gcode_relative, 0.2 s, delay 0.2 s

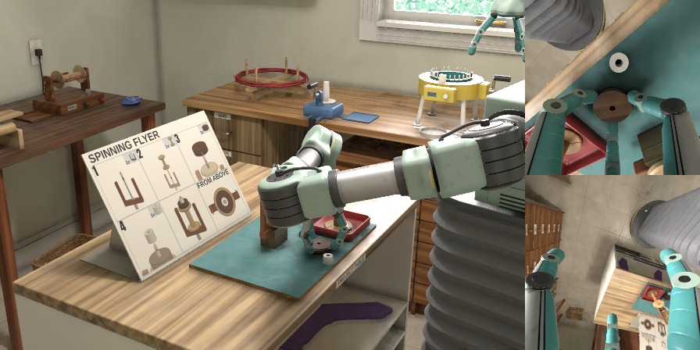R 305 -424 413, 0 0 -100, 0 100 0, 142, tips 0 -82 147, 71 41 147, -71 41 147. L 459 141 30, 0 0 -100, -5 100 0, 50, tips 0 33 146, 28 -17 146, -28 -16 146. Base. Camera -394 1289 745, 62 -70 -36, -75 -67 0

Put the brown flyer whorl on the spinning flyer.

T2 G91 G1 X-0.6 Y-0.2 Z37.3 A0.0 B0.0 C0.0 S32.2
T2 M100 (middle) 0.9 0.8 -0.9
